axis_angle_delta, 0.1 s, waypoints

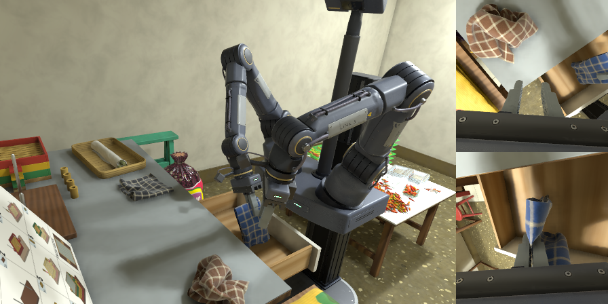R 369 42 812, -7 50 -86, -4 -87 -50, 3. L 517 224 952, 5 -17 -98, -64 -76 10, 29. Base. Camera 997 675 1390, -57 -72 -39, -80 59 7

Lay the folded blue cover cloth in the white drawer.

right position: 0.2 -1.6 -0.2; rotation: -0.97 -0.22 0.10 4.3; gripper: 0.0
left position: 0.0 0.0 0.0; rotation: 0.13 -0.45 -0.89 0.4
base: 0.0 0.0 0.0
